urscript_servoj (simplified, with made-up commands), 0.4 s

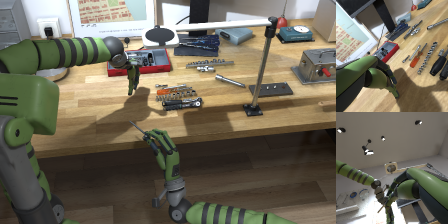R joints 28 81 56 136 -68 -73 -19, 421 144 863, 21 95 24, 34 -30 89, 6, tips 15 31 146, 23 54 145, 6 50 144. L joints 21 3 23 107 -49 44 47, 581 358 861, -2 -1 -100, -92 -39 2, 18, tips 15 -24 147, 23 -57 143, 6 -57 144. Torso joints 167. Camera -140 -351 1628, 60 45 -66, 60 -80 0
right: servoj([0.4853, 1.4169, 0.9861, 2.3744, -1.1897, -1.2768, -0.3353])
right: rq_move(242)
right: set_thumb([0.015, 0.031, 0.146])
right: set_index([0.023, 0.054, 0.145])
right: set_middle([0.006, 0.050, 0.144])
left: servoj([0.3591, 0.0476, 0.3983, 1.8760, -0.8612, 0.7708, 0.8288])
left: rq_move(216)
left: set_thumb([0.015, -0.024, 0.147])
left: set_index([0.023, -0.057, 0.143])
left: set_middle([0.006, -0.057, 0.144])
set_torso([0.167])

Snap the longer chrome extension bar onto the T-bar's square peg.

right: servoj([0.4893, 1.4098, 0.9948, 2.3816, -1.1822, -1.2767, -0.3358])
right: rq_move(255)
right: set_thumb([0.017, 0.040, 0.146])
right: set_index([0.021, 0.043, 0.140])
left: servoj([0.2279, 0.2852, 0.3906, 1.6303, -1.0573, 1.0153, 1.1906])
left: rq_move(215)
